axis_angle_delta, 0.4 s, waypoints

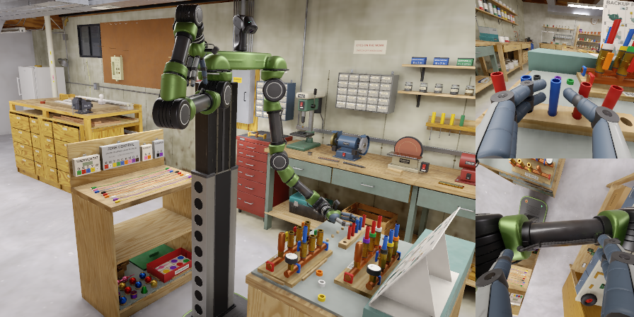R 144 -380 1643, 0 0 -100, 39 -92 0, 126, tips 0 -75 146, 12 74 147, -12 74 147. L 545 329 944, 100 6 -8, 6 -100 0, 26, tips 0 22 145, 12 -21 146, -12 -21 147. Base. Camera 1153 -1351 1733, -61 74 -27, 77 64 3

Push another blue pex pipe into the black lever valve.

right position: 0.0 0.0 0.0; rotation: 0.82 -0.57 -0.07 0.1
left position: 0.1 0.0 -0.1; rotation: -0.05 1.00 0.03 0.2; gripper: 1.9; thumb: 0.0 -0.5 0.0; index: 0.0 0.3 0.0; middle: 0.0 0.5 0.0
base: 0.0 0.0 0.0
